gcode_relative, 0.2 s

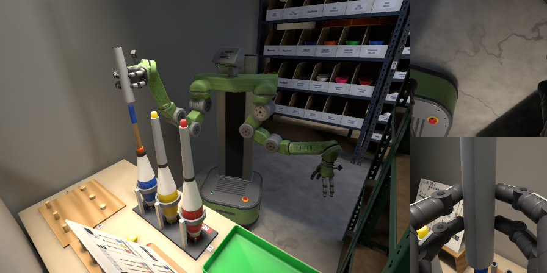R 676 -244 1202, 97 26 0, 26 -97 0, 25, tips 18 -20 146, 18 21 146, -18 21 146, -18 -21 146. L 187 561 513, 0 0 -100, 94 33 0, 126, tips 18 74 147, 18 -74 147, -18 -74 147, -18 74 147. Base. Camera 1274 258 1341, -84 -31 -45, -32 95 -5

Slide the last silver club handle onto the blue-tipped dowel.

T1 G91 G1 X0.1 Y-0.5 Z-1.7 A-0.1 B-0.4 C0.0 S9.5
